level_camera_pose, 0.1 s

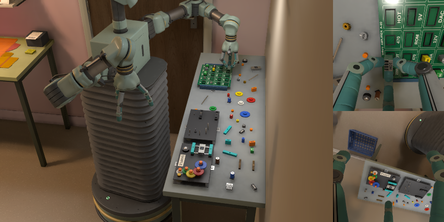R -177 843 1204, 0 100 0, 38 0 93, 142, tips 0 -82 147, 71 41 147, -71 41 147. L 306 1095 1927, -1 100 -4, -95 -2 -30, 15, tips 0 16 146, 13 -8 147, -13 -7 146. Base. Camera 1164, -3 59 81, 100 4 0
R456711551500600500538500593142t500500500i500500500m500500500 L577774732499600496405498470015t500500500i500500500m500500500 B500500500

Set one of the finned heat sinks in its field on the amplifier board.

L576778734499600496405498469000t500494497i493506496m503501499
